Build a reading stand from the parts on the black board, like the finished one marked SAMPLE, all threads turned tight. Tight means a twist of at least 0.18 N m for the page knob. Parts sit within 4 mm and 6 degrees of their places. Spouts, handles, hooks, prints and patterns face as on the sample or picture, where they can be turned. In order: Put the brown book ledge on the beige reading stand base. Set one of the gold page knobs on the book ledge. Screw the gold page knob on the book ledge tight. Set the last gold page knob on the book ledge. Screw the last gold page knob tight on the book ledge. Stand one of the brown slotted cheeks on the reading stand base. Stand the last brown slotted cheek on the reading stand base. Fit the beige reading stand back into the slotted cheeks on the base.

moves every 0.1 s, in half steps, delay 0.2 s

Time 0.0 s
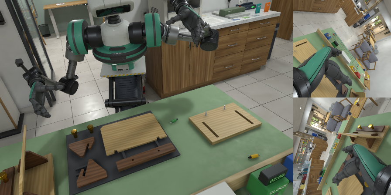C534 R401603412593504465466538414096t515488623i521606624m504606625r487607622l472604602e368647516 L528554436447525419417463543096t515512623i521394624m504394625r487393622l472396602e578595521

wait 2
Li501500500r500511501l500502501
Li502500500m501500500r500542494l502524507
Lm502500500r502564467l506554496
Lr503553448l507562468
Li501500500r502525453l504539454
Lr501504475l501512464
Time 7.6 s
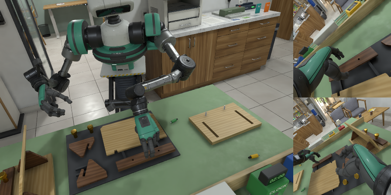C534 R407617418586551489480513403043t515518624i524576626m506576625r490540566l479539559e356640515 L485650386500600501465499594052t515486624i524419626m506418625r490460566l479461559e535610472

R514526512494482532500t500502500i500499500m500499500r500501500l500500501
R516524512494482532500t500498501i500502501m500501501l500500501
R518526513494482532500r500500501
R518526513494482532500i500502500
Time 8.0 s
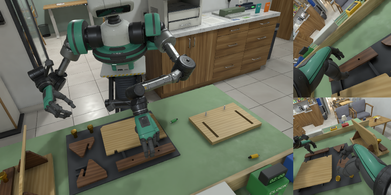C534 R410624420572569497491505401031t516525623i524570625m506571624r490541565l479539558e352637513 L485650386500600501465499594053t515487624i524419626m506418625r490460566l478461560e535610472

R518526513494482532500
R516526512494482532500
R516526512494482532500
R518526513494482532500
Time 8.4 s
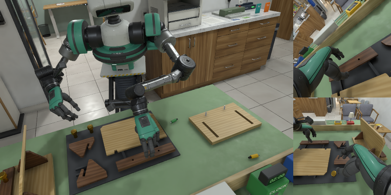C534 R413630423554584502504500400040t515519625i524574625m506574625r490541566l478539560e349634510 L485650386500600501465499594054t515487624i524419626m506418625r490460566l478461560e535610472

R518528513492482530500
R518528513492482530500
R519526514494482532500
R519528514494482532500
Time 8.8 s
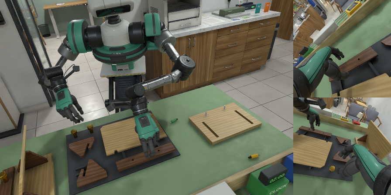C534 R416636426533594503518497402040t515519625i524574625m506574625r490541566l478539560e348631507 L485650386500600501465499594054t515487624i524419626m506418625r490460566l478461560e535610472

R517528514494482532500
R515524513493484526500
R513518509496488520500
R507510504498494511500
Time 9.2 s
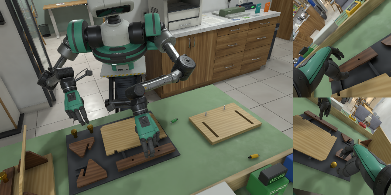C534 R419643428510600502531498405040t515519625i524574625m506574625r490541566l478539560e349630503 L485650386500600501465499594054t515487624i524419626m506418625r490460566l478461560e535610472

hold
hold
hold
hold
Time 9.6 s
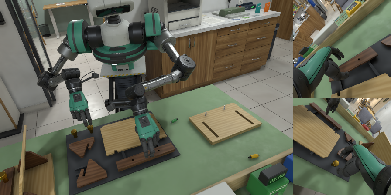C534 R420645429500600500536500407040t515519625i524574625m506574625r490541566l478539560e350630501 L485650386500600501465499594054t515487624i524419626m506418625r490460566l478461560e535610472

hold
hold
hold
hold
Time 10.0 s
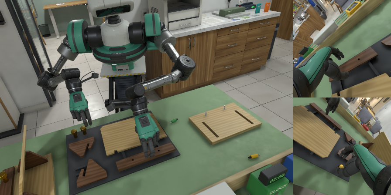C534 R420645429500600500536500407040t515519625i524574625m506574625r490541566l478539560e350630501 L485650386500600501465499594054t515487624i524419626m506418625r490460566l478461560e535610472

R487506500 L500510500
R474514496 L498522499
R467522495 L498526499
R467524492 L498524499
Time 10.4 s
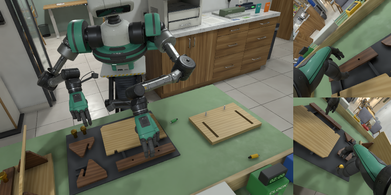C534 R420645429500600500536500407040t515519625i524574625m506574625r490541566l478539560e349630502 L485650386500600501465499594054t515487624i524419626m506418625r490460566l478461560e535610472

R477526496 L500522500
R490526499 L500522500
R499524502 L500520500
R500522500 L500518500
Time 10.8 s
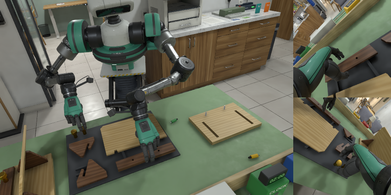C534 R413650428500600500536500407040t515519625i524574625m506574625r490541566l478539560e345628507 L485656385500600501465499594054t515487624i524419626m506418625r490460566l478461560e534612472

L502510501
R500504500
hold
Rt500504500i500497500m500497500 L499500502t500496500i500503500m501503500
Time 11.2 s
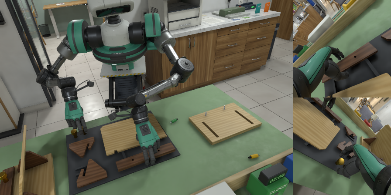C534 R413655428500600500536500407040t515519625i524574625m506574625r490541566l478539560e345629509 L485660385500600501465499594054t515487624i524419626m506418625r490460566l478461560e534614473

Rt500510500i500492500m500491500 Lt500491500i500508500m501508500
Rt500503500i500499500m500499500 Lt500492500i500508500m500509500
Rt500509498i500496499m500496499r500500499l501500499 L500498500t500494499i500502499m500502499r500500499l501500499
Rt500504500i500496500m500496500r500499500l501500500 Lt500499500i500502500m500501500r500501500
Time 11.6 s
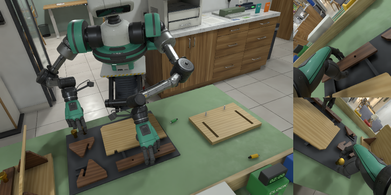C534 R413655428500600500536500407029t515525625i524569625m506569626r490541566l478539560e345629509 L485660385500600501465499594044t515482624i524424626m507423625r490460566l478461560e534614473

Ri500495500m500495500 Lt500501500i500502500m500502500
Rt500502500m500496500 Lt500494499i500505499m500505499r500500499l500500499
Ri500499500m500499499 Lt501486497i499508498m500508498r500500497l500500497
Rt501510497i499496499m500496498r500501498l500500498 Lt502480495i499509498m500509497
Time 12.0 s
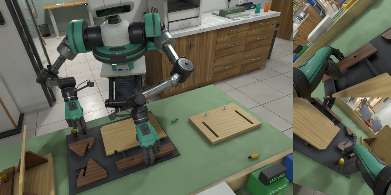C534 R413655428500600500536500407023t515528625i524566625m506566626r490540566l479539560e345629509 L485660385500600501465499594039t515480624i524427626m506426625r490460566l479461559e534614473

Rt501517495i499493498m500493497r500500497 Lr500500497
Rt501519494i499491498m500491497l500500497 Li499510499m499509498r500500497l501499498
Rt501518494i499491497m500490497r500500497 Lt501482496i499510498l501499498
Rr500500497l501501497 Lr500500497l501499498
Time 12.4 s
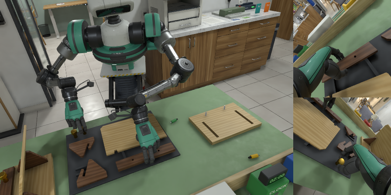C534 R413655428500600500536500407020t516531624i524565625m506566625r490540564l479539558e345629509 L485660385500600501465499594035t515478624i524428625m507428625r490460563l479461556e534614473

Rr500500497 Lr500500497l500500498
Rt502518494r500500497l501501498
R500496500r500500497l500500498 L500498500r500499498l500500498
R500488500 L500488500
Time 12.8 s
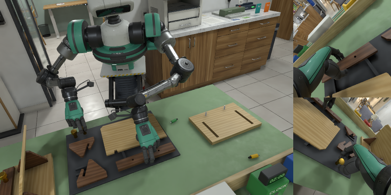C534 R413655428500600500536500407019t515531624i524565625m506565625r490540561l479540555e345629509 L485660385500600501465499594035t515478624i523429625m506428625r490460559l479460554e534614473

R500476500r500501498l500500498 L500476500
R500462500 L500460500r499499499l500499499
R500452503 L500452500
R502450501r499501499l500501499 L500452500
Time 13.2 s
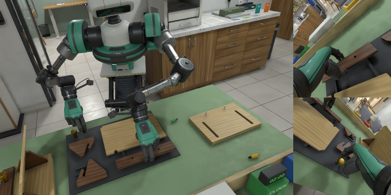C534 R413652428500600500536500407019t516531624i524565625m506565625r490540558l479540553e345629508 L485657385500600501465499594035t515478624i523429625m506428625r490459558l479460552e534613473

R500460500 L502460501r500499499l500499499
R500476500 L502476501
Rr500501499l500501499 L500490500
Lr500498499
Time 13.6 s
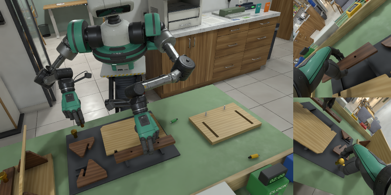C534 R413643428500600500536500407019t516531624i524565625m506565625r490541557l478541552e345627504 L485648385500600500465500594035t515478624i523429625m506428625r490458557l478458551e534610472

R500498500
R498496499501498498500 L503500503
R495482493501494498500 L515498513
R487466484500492500500 L532498525e538498520
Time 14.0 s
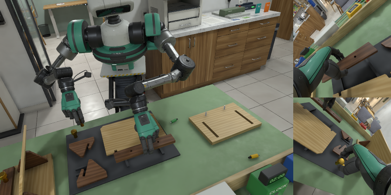C534 R413643428500600500536500407019t516531624i524565625m506565625r490542556l478542551e345627504 L485648385500600501465499594035t515478624i523429625m506428625r490457556l478458551e534610471

R480444472499486502500 L556498543e562498535
R472426462500480500500 L575498557e577498551
R467412456500476500500 L586496566e585496563
R467408453498474499500 L589496569502498501500e583490572
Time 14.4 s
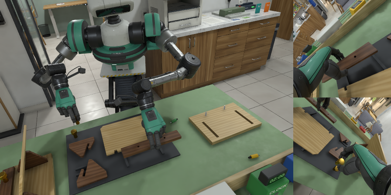C534 R409634424500600500544500410019t516531624i524565625m506565625r490542556l478542551e345624500 L494647392500600500465500594035t515478624i523429625m506428625r490457556l478458551e542610476

R465408451498474499500 L590496570e581482578
R464406453500476500500 L591494569e577472582
R467412456500476500500 L593496570e572462588
R472420460500478500500 L593496570
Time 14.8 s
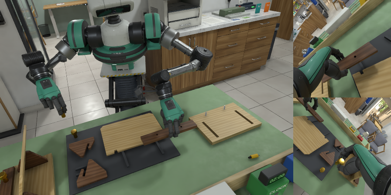C534 R402615413501600500560500420019t516531624i524565625m506565625r490542556l478542551e346616490 L513647406499600500464500593035t515478624i523429625m506428625r490457556l478458551e560608490

R478440470499484502500 L590496570
R486462483499490502500 L590496570
R491480492 L591494569
R497492497 L593494570
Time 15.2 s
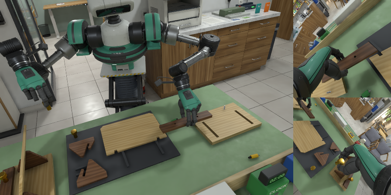C534 R397601406500600500571500430019t516531624i524565625m506565625r490542556l478542551e350606480 L532647420499600501464499593035t515478624i523429625m506428625r490457556l478458551e574598510

L593494570500498500500
L590494570
L590496570
L588496566e479426570
